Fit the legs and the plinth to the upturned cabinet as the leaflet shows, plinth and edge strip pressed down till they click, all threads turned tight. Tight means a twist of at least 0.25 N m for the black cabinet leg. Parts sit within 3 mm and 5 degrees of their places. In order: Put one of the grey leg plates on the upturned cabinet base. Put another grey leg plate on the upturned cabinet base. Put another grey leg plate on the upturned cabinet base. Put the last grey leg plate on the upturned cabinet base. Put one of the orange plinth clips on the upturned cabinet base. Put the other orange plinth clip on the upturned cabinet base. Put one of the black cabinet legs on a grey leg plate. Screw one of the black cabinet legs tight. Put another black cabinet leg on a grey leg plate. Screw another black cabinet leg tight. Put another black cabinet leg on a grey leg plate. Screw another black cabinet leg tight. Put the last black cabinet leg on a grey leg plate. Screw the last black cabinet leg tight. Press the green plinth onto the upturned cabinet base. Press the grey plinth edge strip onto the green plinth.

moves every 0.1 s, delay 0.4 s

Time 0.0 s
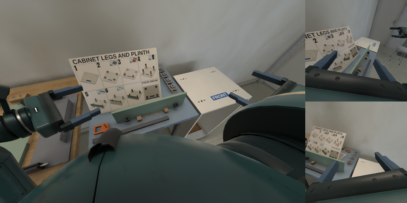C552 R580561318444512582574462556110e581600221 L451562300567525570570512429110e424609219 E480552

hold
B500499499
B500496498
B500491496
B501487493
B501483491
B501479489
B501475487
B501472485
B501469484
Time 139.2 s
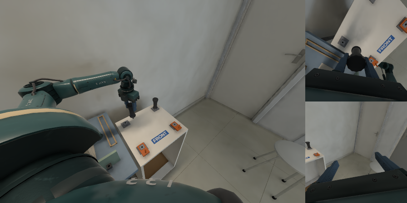C539 R620567217531512594589462475110e544605158 L474607359499600500586500449046e412555323 E533539

L555514500500502500500
L554514500500502500500
L553515499500502499500
L551515498501502499500
L549515498
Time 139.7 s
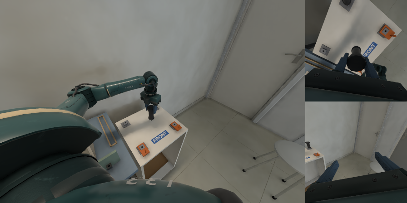C539 R620567217531512594589462475110e544605158 L503613360499600499584500445046e438565332 E533539

L538512498500501500500
L527508499
L514505500
hold
hold
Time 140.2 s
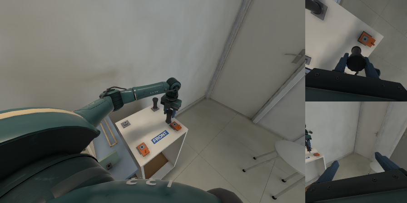C539 R620567217531512594589462475110e544605158 L531621360500600500582500443046e463568333 E533539

hold
hold
L504501507
L509504514
L509506513
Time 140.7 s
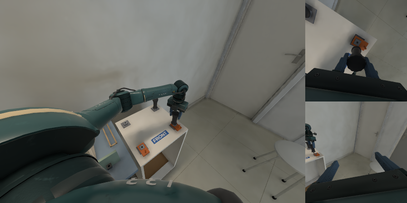C539 R620567217531512594589462475110e544605158 L536623360500600500582500442046e467568332 E533539

L506507509
L503505505
L501504502
L500504500
L500505500
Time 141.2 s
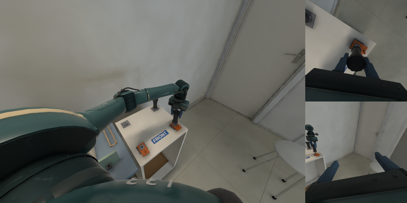C539 R620567217531512594589462475110e544605158 L539625365500600499582500442046e472568331 E533539

L500505500
L500505500
L500504500
hold
hold
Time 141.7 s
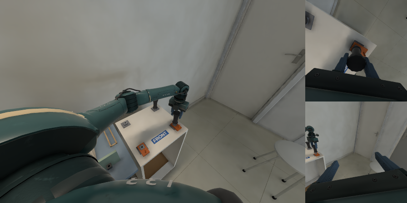C539 R620567217531512594589462475110e544605158 L540628365500600500582500442046e473568331 E533539

hold
L500505500
L500510500
L500512500
L500511500
L499508500
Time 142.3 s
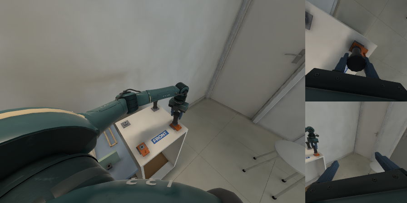C539 R620567217531512594589462475110e544605158 L540630365500600500582500442046e474569331 E533539

L499508500500503500500
L498507502501521500500
L498507503500540499500
L499507503500549499500
L499507503500550499500
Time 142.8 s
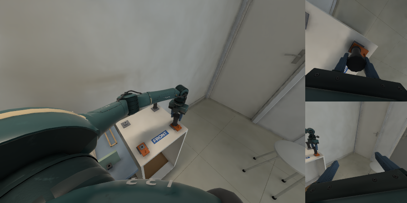C539 R620567217531512594589462475110e544605158 L540632365499600500581501441046e474570330 E533539

L499507503500551499500
L499507503500551499500
L499507503500551499500
L499507504500551499500
L499507504500551499500
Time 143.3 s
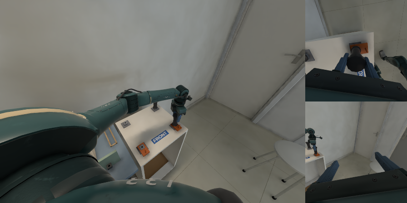C539 R620567217531512594589462475110e544605158 L540632365499600500509500400046e474568331 E533539

L499507504501551499500
L499507504501551498500
L499507504501551498500
L499507504501551498500
L499506504501551498500
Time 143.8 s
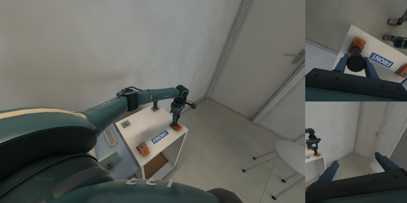C539 R620567217531512594589462475110e544605158 L540632365499600500424499435046e474566332 E533539

L499506504501551498500
L500506504501551498500
L500506504500552498500
L500506504500548498500
L499506504500530498500
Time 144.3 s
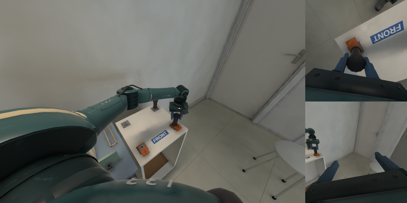C539 R620567217531512594589462475110e544605158 L540633365499600500403499523046e474564333 E533539

hold
L499506504499502499500
hold
hold
L499506503499500499510
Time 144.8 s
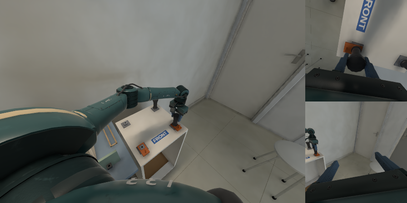C539 R620567217531512594589462475110e544605158 L540633365499600501437499577046e474563333 E533539

L499506503499500499508
L499506503
hold
L500499500500496500500
L500500500500477500500
L500500500500458500500
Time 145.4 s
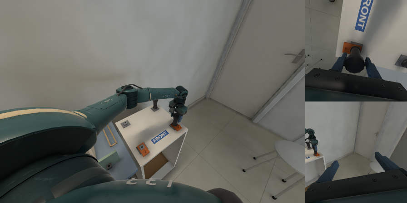C539 R620567217531512594589462475110e544605157 L540634365500600500437500578054e474563332 E533539

L500500500499448500500
L500500500499446500500
L500501499499447501500
L500501499499447501500e500508497
L500500499499446501500
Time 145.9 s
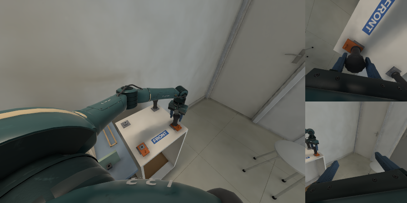C539 R620567217531512594589462475110e544605158 L540634365500600500406500535054e474564332 E533539

L500500500500446501500
L500500500500446501500
L500501499500446500500
L500500500500446500500
L500500500499447501500
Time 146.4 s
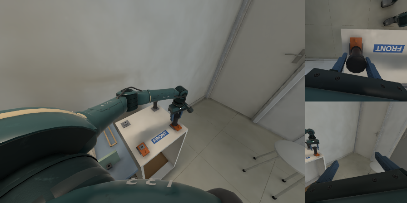C539 R620567217531512594589462475110e544605158 L540634365500600500420500440054e474567331 E533539

L500501499499447501500
L499501499500446501500
L499500500500446501500
L500500500499447500500
L501500500499447500500
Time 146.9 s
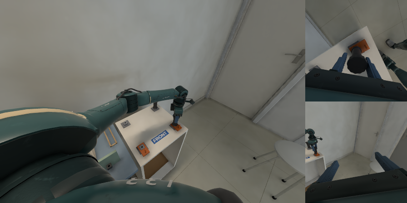C539 R620567217531512594589462475110e544605158 L540634365500600500508500400054e474568331 E533539

L500500499500446501500
L500500499500446501500
L500501499499446501500
L500500500499446501500e502508496
L500500500499446501500
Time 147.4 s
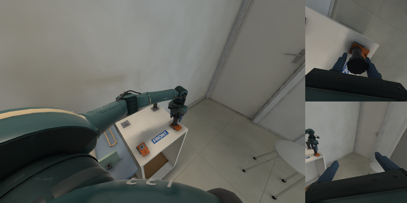C539 R620567217531512594589462475110e544605158 L540634365500600500588500453054e473570330 E533539

L500501499500447501500
L500500500500447501500
L499500499499446501500
L499500500499449501500
L500501500500469501500
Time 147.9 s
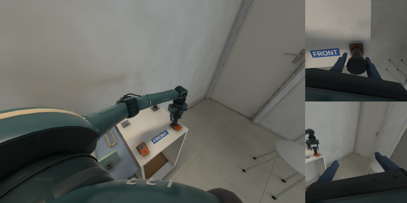C539 R620566217531512594589462475110e544605157 L540634365500600500587500550054e474574328 E533539

L500501500500489500500
L500500499500498500500
L500500500500500500488
hold
hold
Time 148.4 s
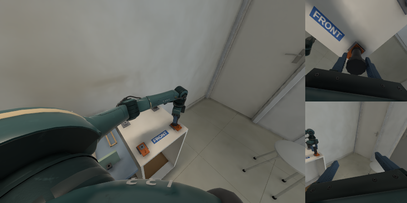C539 R620566217531512594589462475110e544605157 L539634364500600500536500593054e474576327 E533539

hold
hold
hold
L500500499500504500500
L500500499500522500494
L500499499500543499500
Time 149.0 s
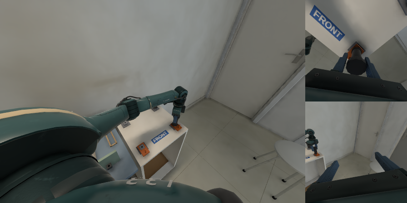C539 R620566217531512594589462475110e544605157 L539634365500600500535500593046e474576327 E533539

L500499498500552499500
L500499498501555499500
L500499498501555499500
L499499498501555499500
L499499498501554498500
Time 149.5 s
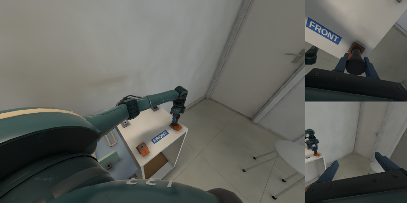C539 R620566217531512594589462475110e544605157 L539634365500600500571500571046e474574328 E533539

L499499497500554498500
L498499497500554498500
L498499498500554498500
L497499498500555499500
L497499498500555499500
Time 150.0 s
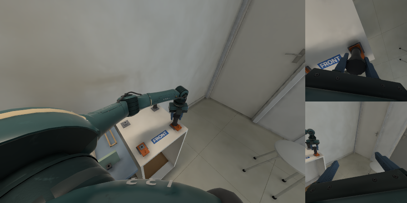C539 R620566217531512594589462475110e544605157 L540634365499600500598501478046e474570329 E533539

L497499499500555499500
L497499499500554498500
L496499499500554499500
L496499500500555499500
L496499500500554499500
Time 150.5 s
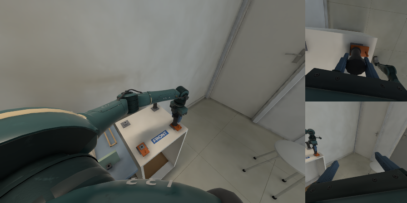C539 R620566217531512594589462475110e544605157 L540634364499600500534501406046e474568331 E533539

L496499501500554499500
L497499501501554499500
L497499502501554499500
L497499502501555499500
L498499502501554499500
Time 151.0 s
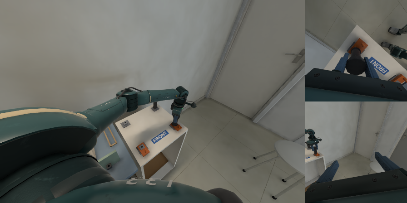C539 R620566217531512594589462475110e544605157 L540634364500600500438500421045e474566332 E533539

L498499503501554498500
L499499503501554498500
L499499503501554498500
L500499502501551497500
L500499502500532498500
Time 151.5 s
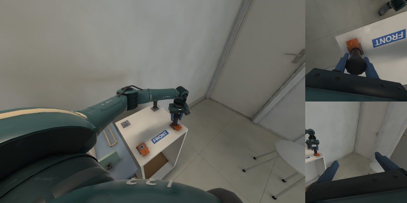C539 R620566217531512594589462475110e544605157 L540634364499600499401499510045e474564332 E533539

hold
hold
hold
L500499501500500499510
L501499501500500499508
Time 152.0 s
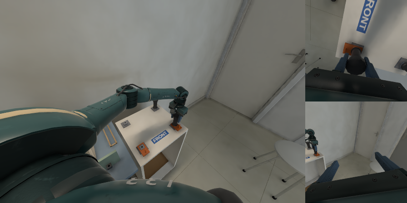C539 R620566217531512594589462475110e544605158 L539635364499600500437499577045e474563333 E533539

hold
L500499500499500499500
L500500500499488499500
L500500500499466500500
L500500500500451501500e500506498
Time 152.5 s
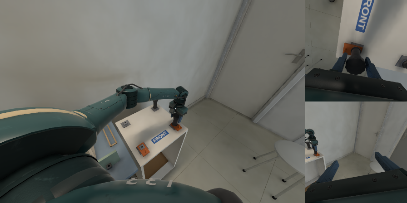C539 R620566217531512594589462475110e544605157 L539634364499600501437499578053e474563333 E533539

L500500500500447501500
L500500499499447501500
L500499500499446501500
L500500500500446501500
L499500500500446500500
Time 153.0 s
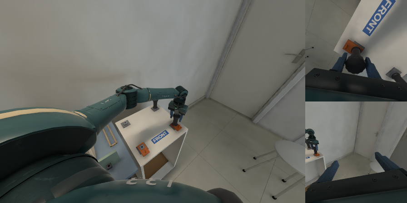C539 R620566217531512594589462475110e544605158 L540634364500600500407500536053e473565332 E533539

L500500500500446500500
L499500500499446501500
L500500500499446501500
L500500500500446501500
L500500500500446501500
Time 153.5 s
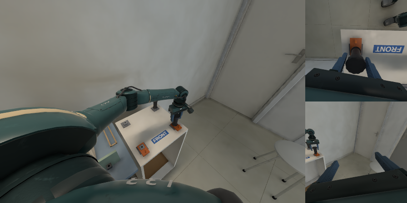C539 R620566217531512594589462475110e544605158 L539634364500600500420500440053e473566332 E533539

L500499500500447500500
L500499500499447500500
L499500500499446501500e499507496
L500500500499446501500
L500500500500447501500
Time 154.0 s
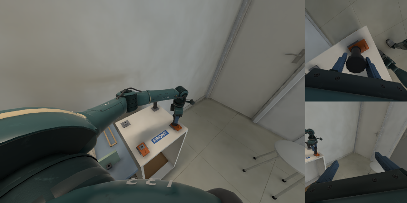C539 R620566217531512594589462475110e544605158 L540634364500600500508500400053e473568331 E533539

L500500500500446501500
L500500500500446501500
L500500500499447501500
L500500499499446501500
L500500499500447501500
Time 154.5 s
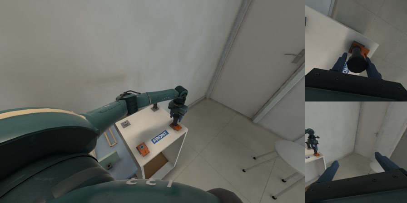C539 R620567217531512594589462475110e544605158 L539634364500600500589500454053e473571330 E533539

L500500500500446501500
L500500500500446501500
L500500500499446501500e502508495
L500500500499459500500
L500500500500480500500
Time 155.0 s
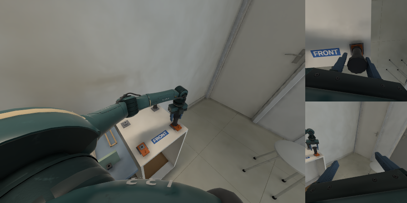C539 R620567217531512594589462475110e544605158 L539634364500600500587500550053e474573329 E533539

hold
hold
L500500500500500500488
hold
hold
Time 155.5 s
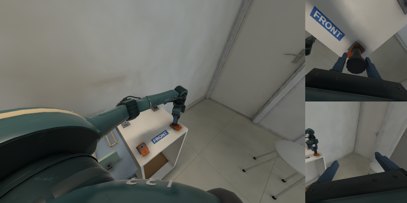C539 R620567217531512594589462475110e544605158 L540633364500600500535500593053e474576327 E533539

hold
hold
L499500499499500500493
L499500499500512500504
L499500499500534500500
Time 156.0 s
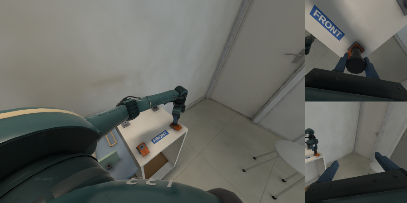C539 R620567217531512594589462475110e544605157 L540633365500600501535499594046e474576327 E533539

L500500499500549500500
L499500499500554499500
L499500498500554499500
L499500498501555499500
L499500498501555499500
L499500498501555498500
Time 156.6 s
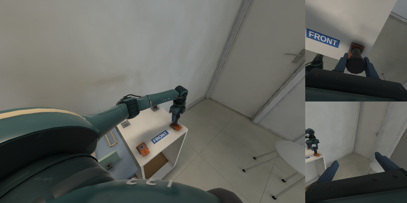C539 R620567217531512594589462475110e544605157 L540633365500600500583500556046e474573328 E533539

L498499498500554498500
L498499498500555498500
L498499498500554498500
L497499498499555499500
L497499498499554499500
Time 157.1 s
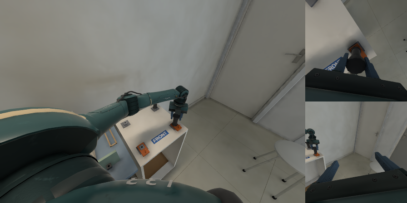C539 R620567217531512594589462475110e544605157 L540634365499600501591501459046e474570330 E533539

L497499499499554499500
L497499499499555499500
L496499499499555499500
L496499500500555499500
L496499500500554500500
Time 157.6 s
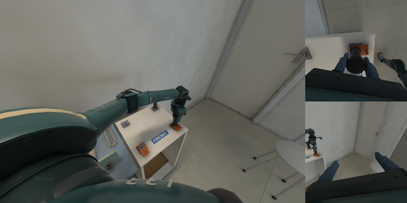C539 R620567217531512594589462475110e544605157 L540634364500600501515501401046e474568331 E533539

L497499501501554500500
L497499501501554499500
L497499502501555499500
L498499502501554499500
L498499502501554498500
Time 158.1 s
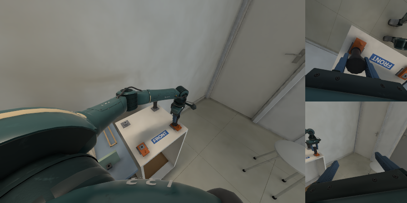C539 R620567217531512594589462475110e544605157 L540634364500600500424500435046e474566332 E533539

L499499502501555498500
L499499502501554498500
L500499502501554498500
L500499502500542498500
L500499502500520498500
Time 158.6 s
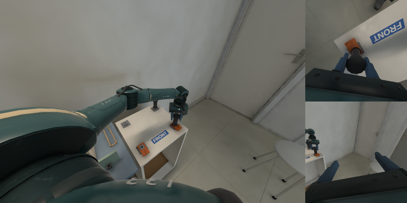C539 R620567217531512594589462475110e544605158 L539634364499600500405499530046e474564332 E533539

hold
hold
L501499501499500499510
L501499501499500499507
hold
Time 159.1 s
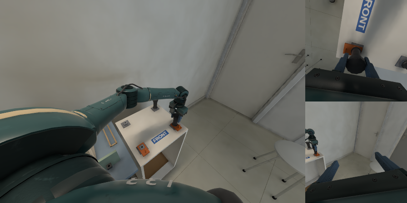C539 R620567217531512594589462475110e544605158 L539634364499600501437499578046e473563333 E533539

hold
L500500500500496499500
L500500500500478500500
L500500500500458501500
L500500500499448501500
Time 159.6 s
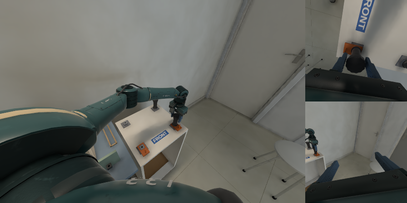C539 R620567217531512594589462475110e544605158 L540634364500600500437500578053e474563333 E533539

L500500500499446500500e499506498
L500500500500446500500
L499500499500447501500
L499500500499446501500
L500500500499446501500
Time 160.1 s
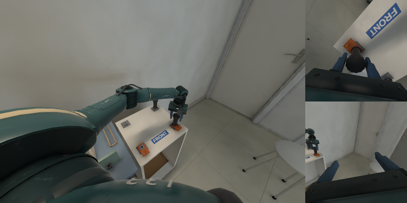C539 R620567217531512594589462475110e544605158 L540634365500600500401500515053e473564332 E533539

L500500500500447501500
L500501500500447501500
L500501500499446500500
L500500500499446500500
L499500500500446501500
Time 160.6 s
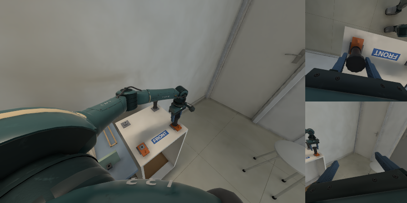C539 R620567217531512594589462475110e544605158 L539634364500600500434500425053e473566332 E533539

L500500500500446501500e500507497
L500500500499446501500
L500500500499446501500
L500500500500446501500
L500501499500447501500
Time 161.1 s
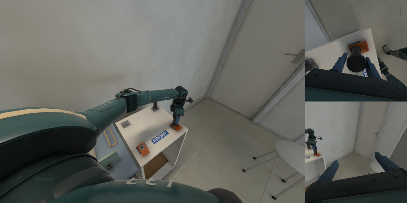C539 R620567217531512594589462475110e544605158 L539634364500600500528500404053e473569331 E533539

L500500500500446501500
L500500500500446501500
L500500500499446501500
L500501499499446501500
L500500500500446501500
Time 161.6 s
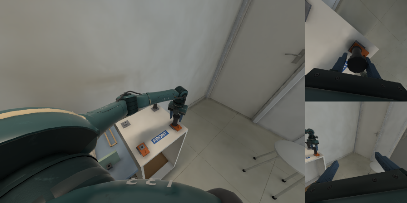C539 R620567217531512594589462475110e544605158 L539634364500600500596500472053e473571330 E533539

L500500500500447501500
L500500500500447500500e501509496
L500501500500450501500
L500500500499469501500
L500500500500489500500
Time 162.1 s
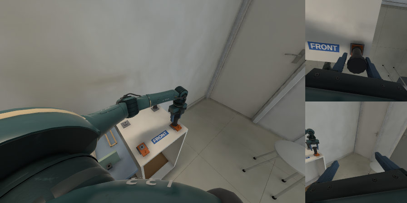C539 R620567217531512594589462475110e544605158 L540634364500600500575500567053e474573328 E533539

hold
L499500500500500500488
L500500500
hold
hold
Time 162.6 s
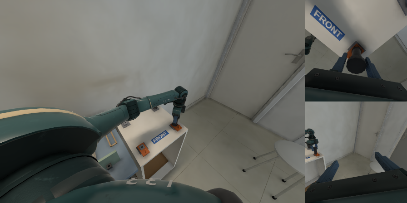C539 R620567217531512594589462475110e544605158 L540634364500600500535500594053e474576327 E533539

L500500499499504500500
L500500499500523500494
L500500499500543500500
L500500498500552499500
L500500498500555499500
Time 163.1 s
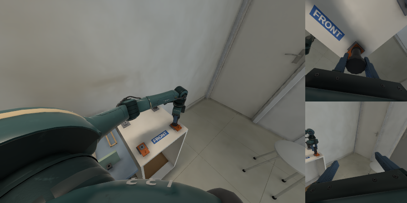C539 R620567217531512594589462475110e544605158 L540634365500600500537500593046e474576327 E533539

L499500498501555499500
L499500498501555498500
L499499498500555498500
L499499497500554499500
L498499497500554498500
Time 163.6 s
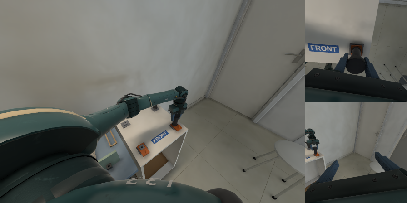C539 R620567217531512594589462475110e544605157 L540634365499600500596501528046e474572329 E533539

L498499498500554498500
L497499498499555499500
L497499498499554499500
L497499498500554499500
L496499499500554499500
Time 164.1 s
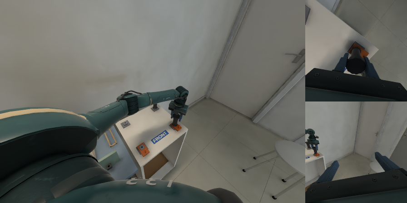C539 R620567217531512594589462475110e544605157 L540634365500600501575501434046e474570330 E533539

L496499499500554500500
L496499500500555500500
L496499500500554500500
L496499501501553499500
L496499501501554499500
